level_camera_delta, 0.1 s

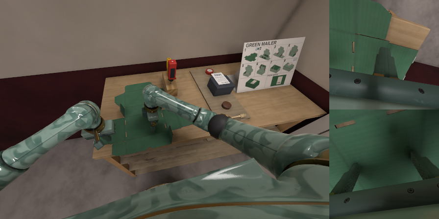R -77 555 333, -13 99 -3, 25 0 -97, 100. L -263 519 220, -2 100 3, -97 -1 -25, 0. Base. Head -15 53. Camera 571, 0 80 60, 100 0 0

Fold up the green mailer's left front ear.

R499505499499500500501 L491524466497500500500 B500500500 E500500
